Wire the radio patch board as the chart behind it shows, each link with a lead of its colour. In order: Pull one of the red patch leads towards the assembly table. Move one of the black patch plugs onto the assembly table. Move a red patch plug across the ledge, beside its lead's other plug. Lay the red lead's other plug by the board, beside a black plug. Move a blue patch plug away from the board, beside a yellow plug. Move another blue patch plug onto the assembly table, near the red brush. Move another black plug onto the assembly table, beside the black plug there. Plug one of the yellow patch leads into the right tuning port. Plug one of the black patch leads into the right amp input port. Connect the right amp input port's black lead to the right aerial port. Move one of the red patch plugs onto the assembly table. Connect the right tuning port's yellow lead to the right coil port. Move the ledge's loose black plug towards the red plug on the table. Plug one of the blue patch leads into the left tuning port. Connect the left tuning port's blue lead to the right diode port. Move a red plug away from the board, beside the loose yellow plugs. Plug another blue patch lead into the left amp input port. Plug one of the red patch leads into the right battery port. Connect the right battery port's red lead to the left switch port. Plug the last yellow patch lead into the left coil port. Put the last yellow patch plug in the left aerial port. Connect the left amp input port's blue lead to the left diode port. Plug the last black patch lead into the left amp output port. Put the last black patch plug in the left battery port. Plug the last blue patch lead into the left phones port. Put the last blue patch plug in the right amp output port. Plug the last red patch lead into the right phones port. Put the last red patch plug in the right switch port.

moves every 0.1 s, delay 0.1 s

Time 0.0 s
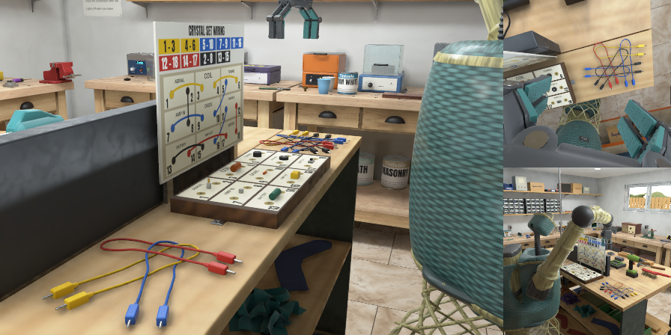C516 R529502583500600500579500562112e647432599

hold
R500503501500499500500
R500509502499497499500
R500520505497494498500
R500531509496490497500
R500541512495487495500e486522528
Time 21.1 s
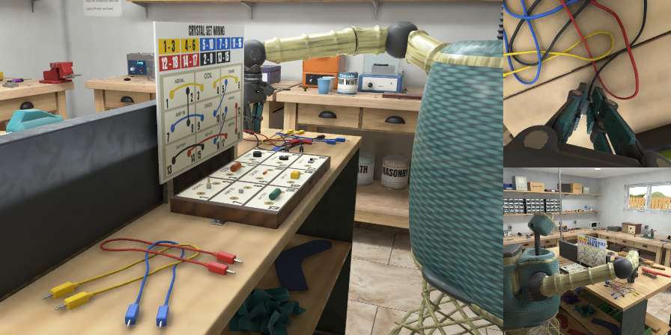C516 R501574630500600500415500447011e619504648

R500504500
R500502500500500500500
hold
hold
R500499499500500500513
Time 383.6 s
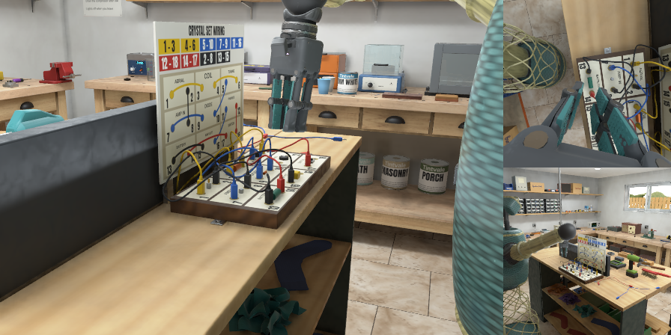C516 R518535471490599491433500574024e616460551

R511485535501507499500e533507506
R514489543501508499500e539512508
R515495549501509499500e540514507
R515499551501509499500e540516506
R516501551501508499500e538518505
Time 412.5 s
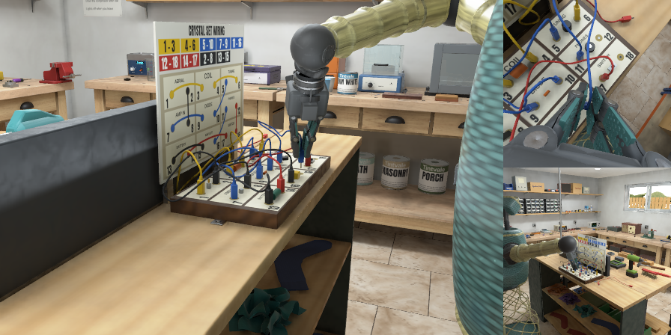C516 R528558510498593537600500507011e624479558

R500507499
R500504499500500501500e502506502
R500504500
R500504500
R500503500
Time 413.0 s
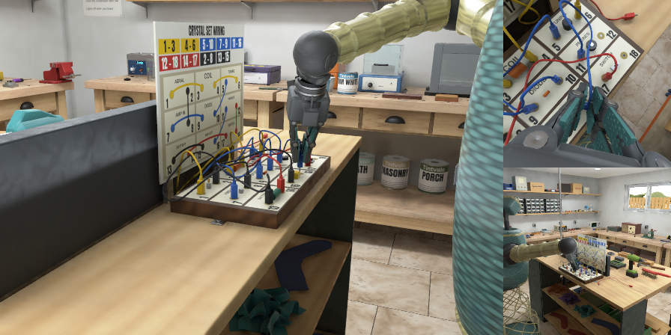C516 R528561510495592538600503507011e625481559

hold
hold
R500503500
R500507500
R500509500
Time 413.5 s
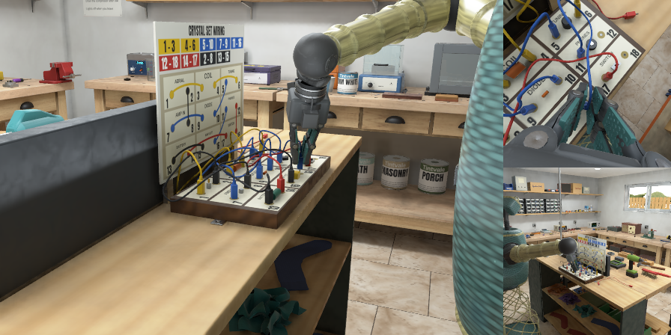C516 R528562510495592538600503507011e625481559

R499511500
R499512501
R500515502
R500514502
R500510502
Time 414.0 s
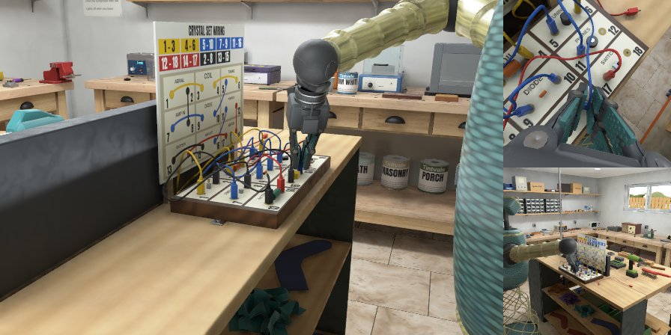C516 R528564510494592539600503507011e624482559

R500506501
R500501500
R500499500e501502501
R500498499
hold
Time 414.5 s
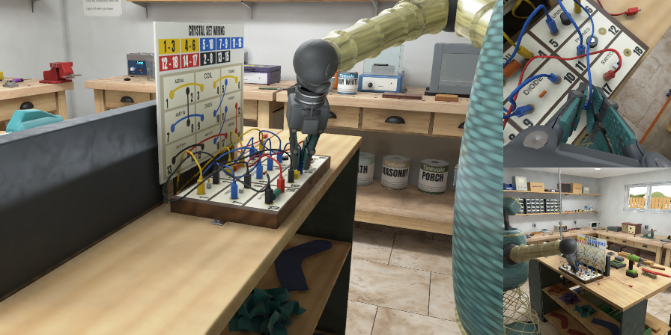C516 R528564510495592538600503507011e624482559

hold
R500498499500500500513
hold
hold
R499500500
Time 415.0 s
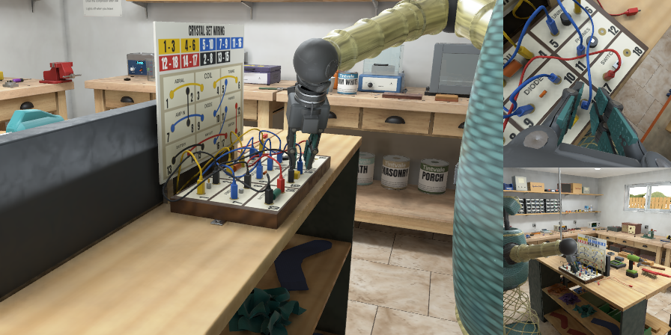C516 R528564510495592538600503507024e624482559

hold
R500496499
R501491497500500499500
R500484494
R500478491499501498500
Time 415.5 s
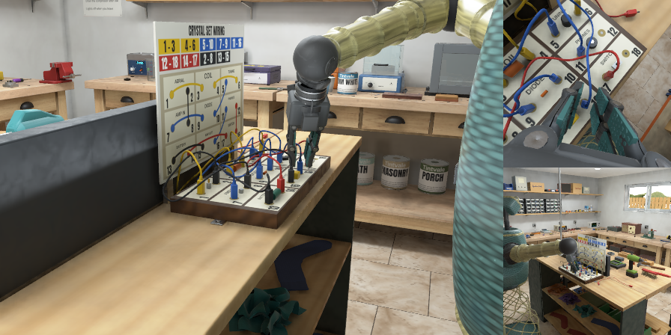C516 R528562510495592538600503507024e624481559

R500474485495501498500e500490497
R501473479491500498500e503493498
R501469479487500499500e509493498
R500465482485500499500e514493499
R500470488487500499500e512496499
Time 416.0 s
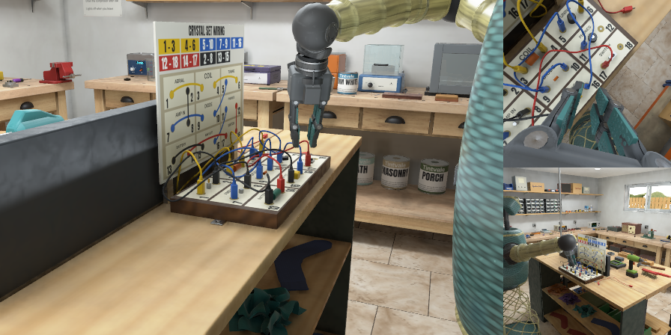C516 R529546500498597524600501506024e627475557

R500479494492500499500e509498500
R500489497496500500500
hold
hold
hold
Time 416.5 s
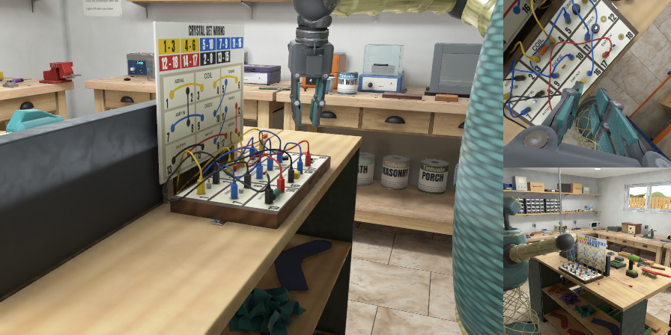C516 R529538498498599514600501506024e629475557

hold
hold
R500496503500497500500
R500491507500493500500
R501487515500487500500
R502486522500482500500
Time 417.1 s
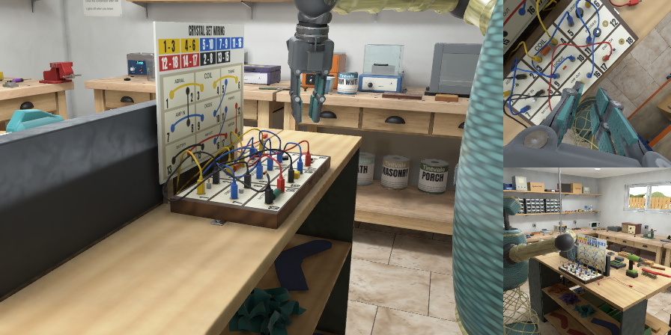C516 R529535501497599514599501517024e633475557

R503489531500477500500e526513503
R504493539500473500500e529518503
R504501545500471499500e531520503
R504507547500471500500e529520501
R504509547500471500500e528521501
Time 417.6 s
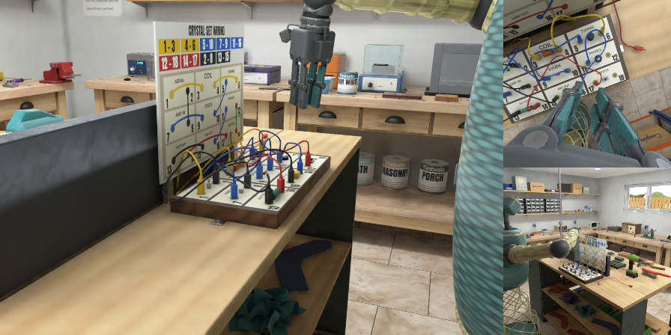C516 R531533523492599510579501561024e648484559

R504509547501471500500e524518500
R504510547501471500500e522518500
R504509548501471500500
R504509548501470500500
R504510547501470500500
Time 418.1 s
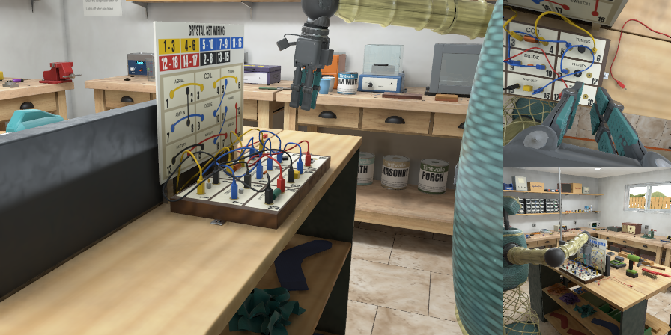C516 R533538546488599505542500591024e657491559

R504513544500471500500
R504516539500471500500
R503521531501471500500e502511501
R502527523501471500500e499514502
R501534515501471500500
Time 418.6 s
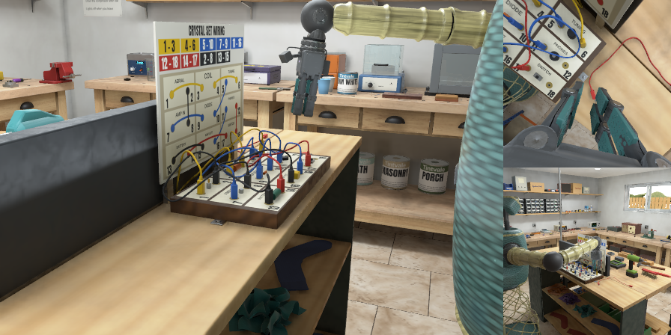C516 R534547567487599498489501599024e661496559

R500537509501471500500
R500534505501475500500
R500528503501479500500
R500520502501485500500
R500512502500490500500
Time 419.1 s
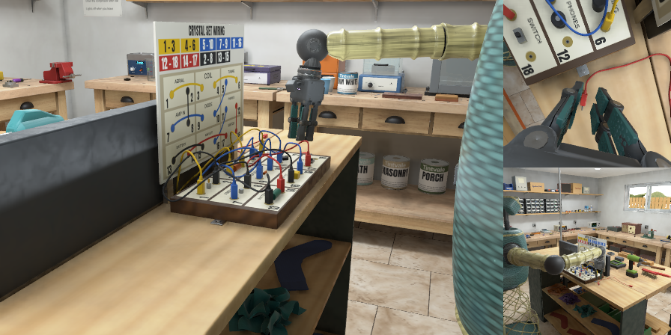C516 R535565572490599493444500583024e660502560

R500505500
R500501499
hold
hold
R500503498500499500526
R499508497500498500500
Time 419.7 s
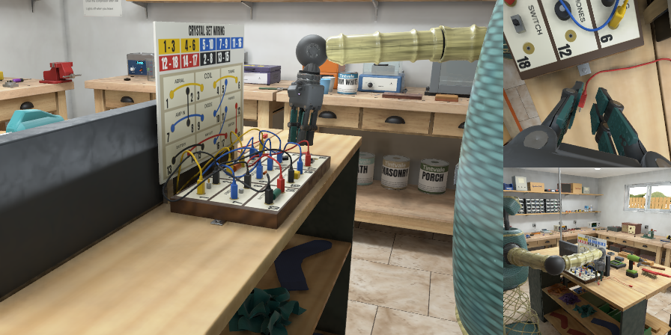C516 R535567572490599493441500580024e659502560

R499515496500498500500e499508501
R498518495500498500500
R499516496
R499509498
R499504499
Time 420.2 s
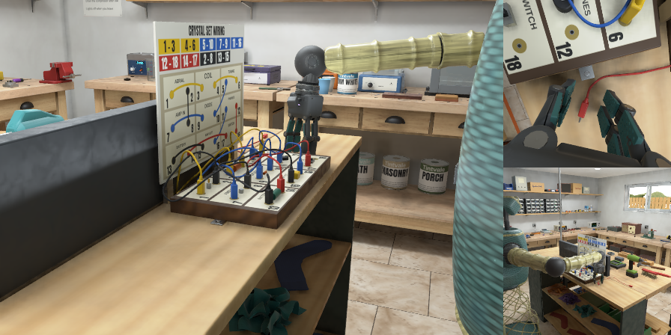C516 R534575570491599492438500578050e658505560

hold
hold
R500500499500500500460
R500499499500500500460
R500499499501500500462
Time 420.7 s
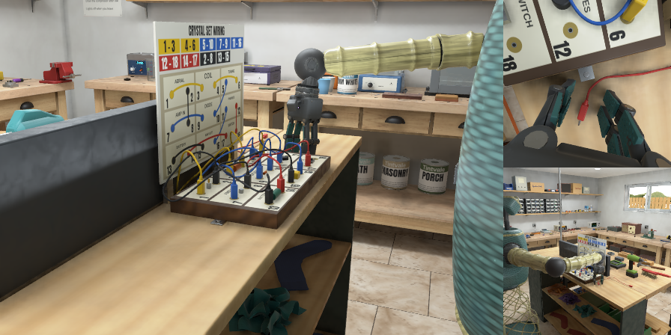C516 R534576570491599492438500579047e658505560

hold
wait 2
R500500500500500500497
hold
hold
R499495499500500500494
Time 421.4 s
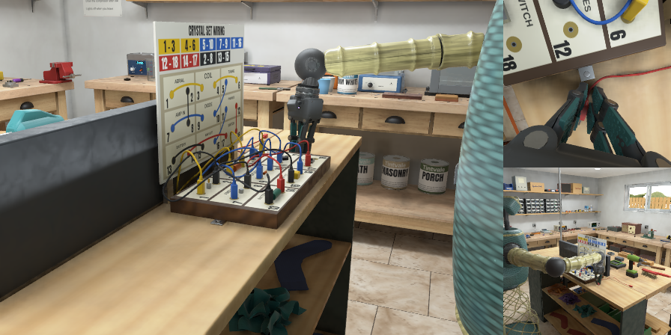C516 R534576570491599493438500579011e658505560

R499490499499502501494
R500485499499507502494
R500484499498513503500
R500488498497520504500
R499493498497526506500
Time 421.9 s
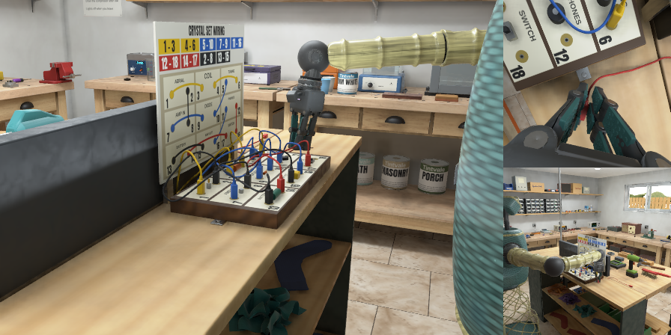C516 R534570570486599492450500586011e661504560

R499495498498529507500e520504495
R499494498498530508500e519505495
R499494498499530508500e518504495
R499495498500530508500e517502495
R500495498501530508500e515504495
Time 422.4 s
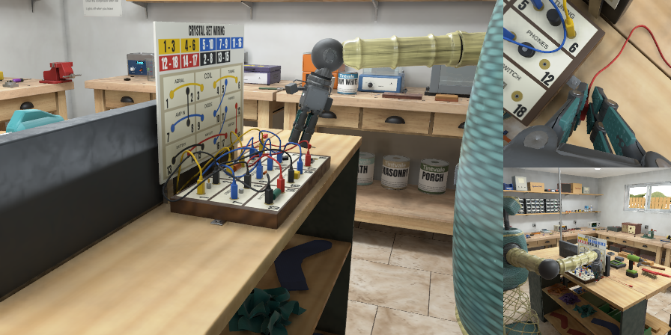C516 R534567569470596501502500600011e669505558

R500495498502529507500
R500495499502529507500
R499494499503530507500
R499495499504530507500
R499495499505530506500
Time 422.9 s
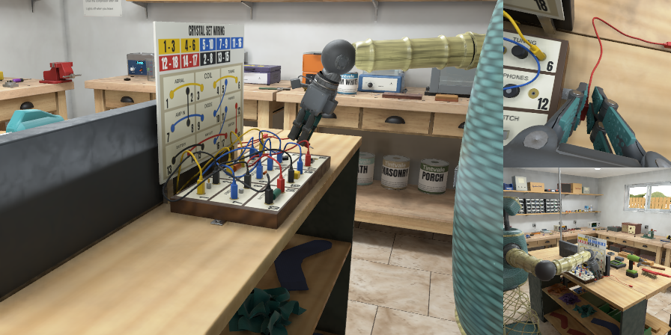C516 R534564569464590523554500584011e675506556

R500497498506530505500e488499504
R500498498506530504506
R501500497506530504500
R501500497507530503500e472499509
R501503496507529502500
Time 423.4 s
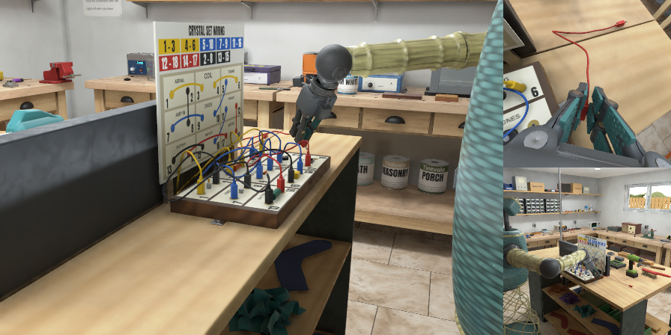C516 R534563568476583550590500543011e668505558

R500505495507527502500
R500508494506520501500
R500508493503513500500
R501506492500506499500
R501501491497502499500
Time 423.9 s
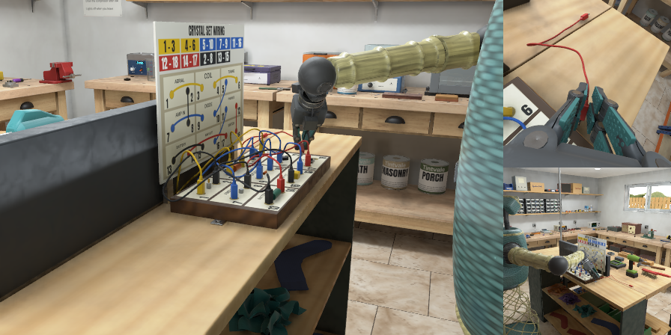C516 R534567565495578562600500508011e652504561

R501496491493500500500
R500492491490500500500
R500492488488500499500
R499492486487500499500
R499494487488500500500
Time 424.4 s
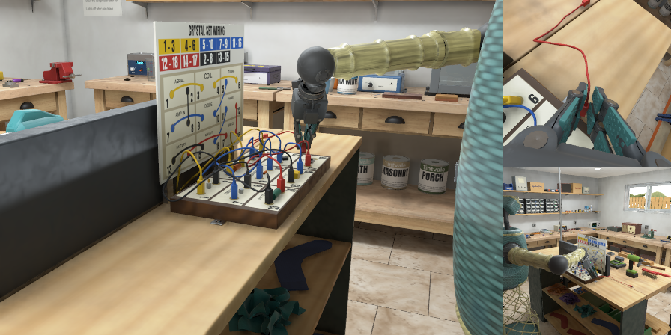C516 R535565561497586551600500507012e653503561

R500495490489500500500
R500494493492500500500
R499491495495499500490
R497483496497496500500
R494476496498493500500
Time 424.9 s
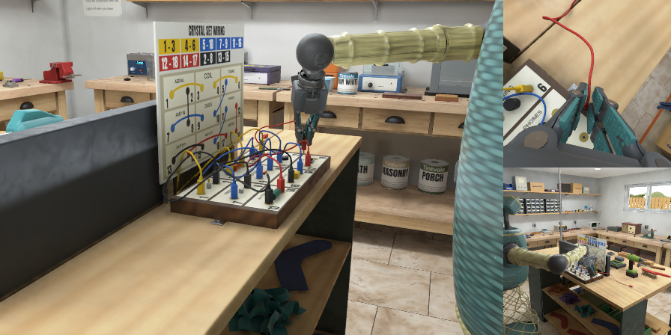C516 R535561558497592538600500508011e654502561

R486471494499486500500e497495500
R476474492500479500500
R471489491501475500500
R471504490501474500500
R480516491500479500500
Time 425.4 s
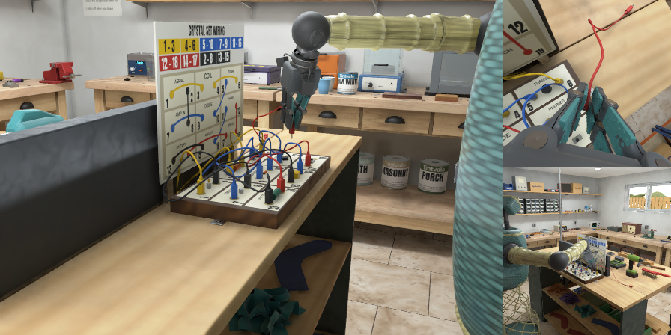C516 R523552553484593534589499545011e650498561

R490520492500486501500
R501516493500493501500
R507508493
R507502494
R504500495
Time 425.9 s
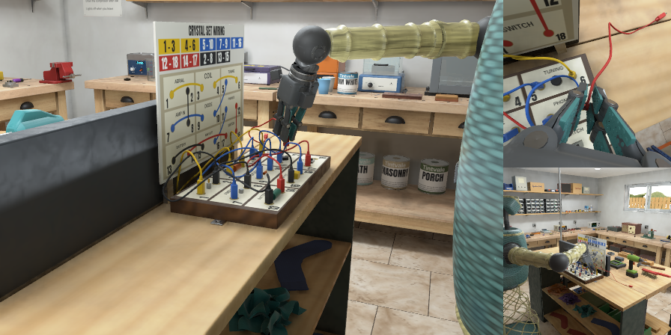C516 R523558550479593531583500556011e651500561

hold
R501499499
Re500504500
hold
hold
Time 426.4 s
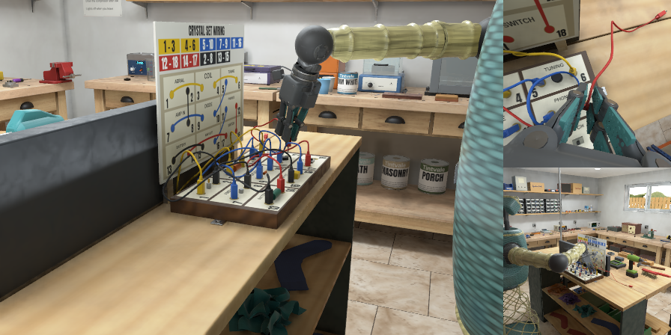C516 R523558549479593531583500556011e652501561

hold
R500503499500500501500
R501506498501500503500
R501506499
R500504499
R499504499
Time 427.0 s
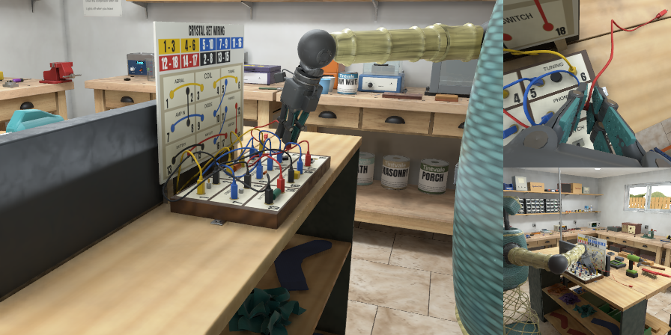C516 R524560549476592532583502556011e654502561

R500504499
hold
R500501500
hold
hold
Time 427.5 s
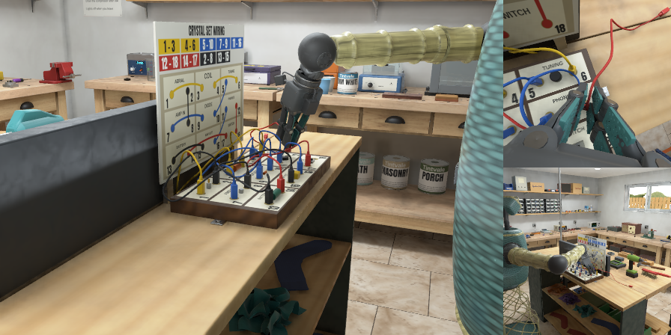C516 R524561549476592532583502556011e654503561

R500504500
R499507500
R499509500
R499510500
R499513501
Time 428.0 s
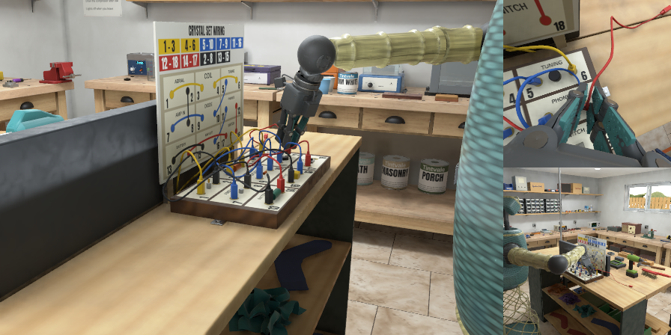C516 R524563549476592532583502556011e653503561

R499515502
hold
hold
R499507501
R500502500
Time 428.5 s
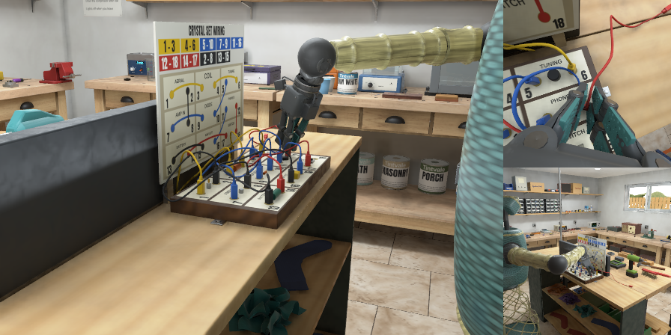C516 R524564549476592532583502556011e653503561

R500500500
hold
R499499500
hold
hold
R500499500500500500513
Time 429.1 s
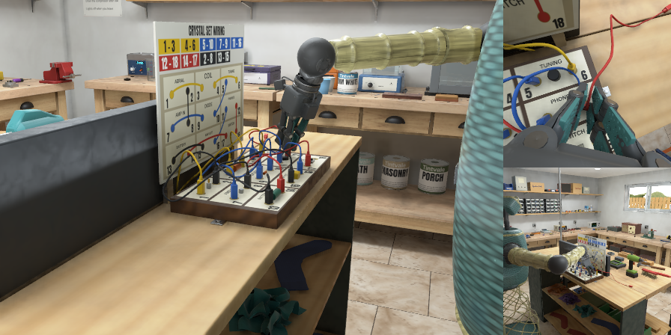C516 R524564549476592532583502556011e653503561

hold
hold
hold
R500498498
R500494498
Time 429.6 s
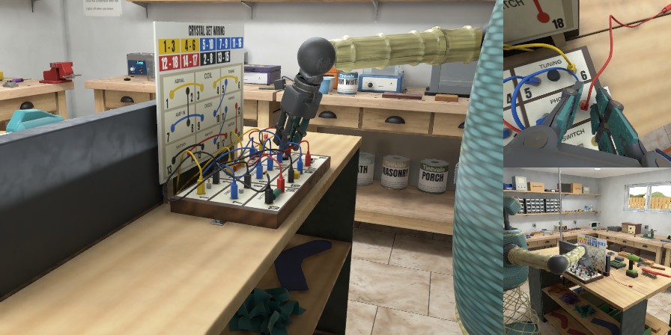C516 R524564549476592532583502556024e653503561

R501487497501500500500
R502480496501501499500e500497500
R504476493499501498500
R506473489496500496500
R508470487492500494500
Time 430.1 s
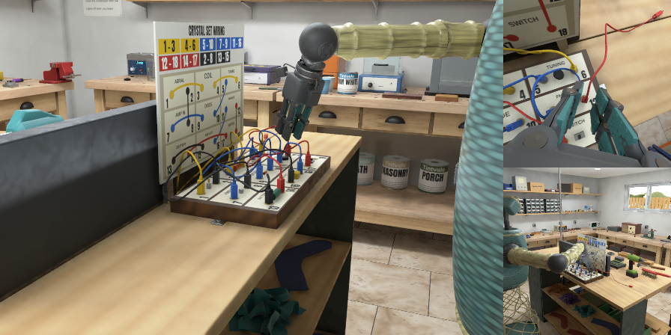C516 R525555547478593531583501556024e654501561

R509466485487501491500
R508467487486500491500
R505474491489500493500e492493500
R502484495494500495500
hold
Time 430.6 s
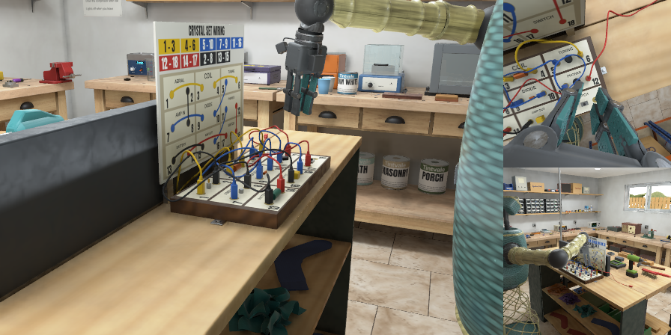C516 R529539541491599512583500556024e651494560

R500498499
hold
hold
R499496503499497500500
R498491507499492500500
